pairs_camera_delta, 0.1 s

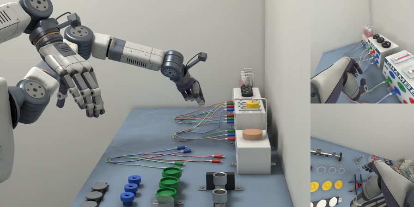R -161 5 1091, 5 97 25, 78 12 -61, 96, tips 15 -12 123, 21 106 124, 4 106 125, -13 107 122, -28 104 102. L 173 4 1863, 47 87 17, -12 25 -96, 6, tips 17 -32 107, 18 -62 108, 6 -43 74, -10 -41 66, -21 -39 59. Base. Camera 614, -5 -97 -25

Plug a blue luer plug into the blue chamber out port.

R: position x=+0 y=+0 z=+0 | L: position x=-26 y=+19 z=-14 rotation rx=-0.2 ry=-3.0 rz=-0.7 grip=-1 thumb thumb_x=+0 thumb_y=+0 thumb_z=+1 index index_x=+0 index_y=+0 index_z=+0 middle middle_x=+0 middle_y=+0 middle_z=+0 ring ring_x=+0 ring_y=+0 ring_z=+0 little little_x=+0 little_y=+0 little_z=+0 | base forward=+0 left=+0 turn_left=+0.0
